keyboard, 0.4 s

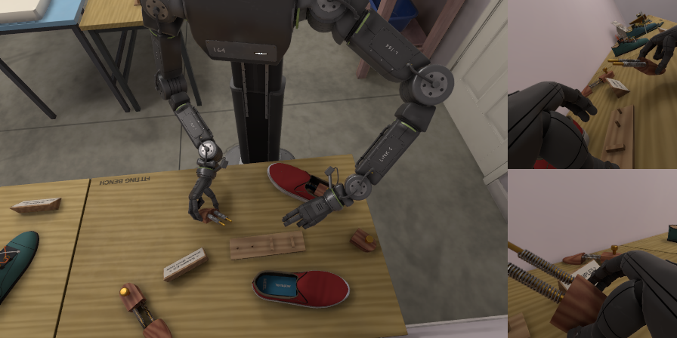R -178 850 323, 34 59 -73, -75 -29 -59, 49, tips 12 8 104, 20 69 106, 6 70 105, -9 36 47, -18 35 43. L 92 801 290, -45 89 -3, 77 40 50, 59, tips 13 -3 104, 20 -75 105, 6 -75 105, -8 -34 56, -18 -33 50. Base. Camera 918, -3 87 50, 100 4 0

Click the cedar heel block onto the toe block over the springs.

R> d3 f8 s1 k1 x15 L> d88 f14 s20 i7 q6 l6 x1
